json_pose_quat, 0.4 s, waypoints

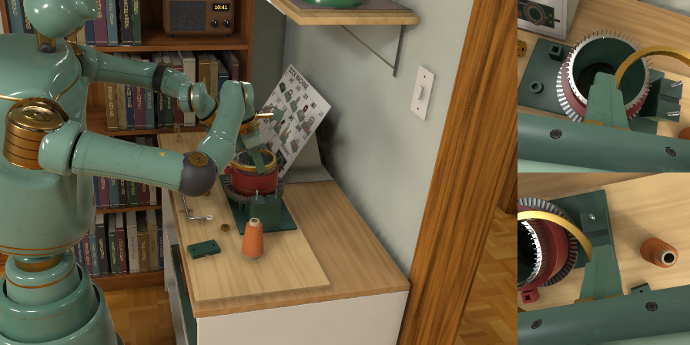R 581 -39 210, 34 0 -94, 8 -100 3, 0. L 564 108 209, 69 9 -71, 11 -99 -3, 0. Base. Camera 282 -1269 882, 20 85 -48, 98 -20 6
{"right": {"position": [0.581, -0.039, 0.210], "rotation": [0.007, 0.984, 0.041, 0.172], "gripper": 0.000}, "left": {"position": [0.564, 0.108, 0.209], "rotation": [0.033, -0.925, -0.045, -0.377], "gripper": 0.000}, "base": [0.000, 0.000, 0.000]}

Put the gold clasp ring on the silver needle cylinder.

{"right": {"position": [0.612, 0.032, 0.214], "rotation": [-0.013, 0.981, 0.086, 0.176]}, "left": {"position": [0.587, 0.167, 0.215], "rotation": [0.039, -0.921, -0.084, -0.378]}, "base": [0.000, 0.000, -0.001]}
